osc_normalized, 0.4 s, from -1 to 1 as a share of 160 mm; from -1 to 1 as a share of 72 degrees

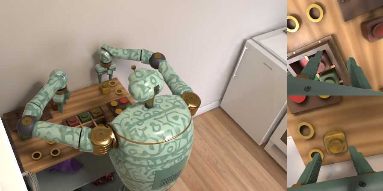R 595 -36 962, 1 1 -100, 0 100 1, 58. L 478 275 988, 0 -1 -100, 80 -60 0, 53. Base. Camera -627 591 2238, 56 -43 -71, -52 -85 10

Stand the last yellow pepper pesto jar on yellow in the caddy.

[-0.010, 0.016, -0.147, 0.000, 0.000, 0.000, -0.05, 0.000, 0.000, 0.000, 0.000, 0.000, 0.000, 0.04, 0.000, 0.000, 0.000]
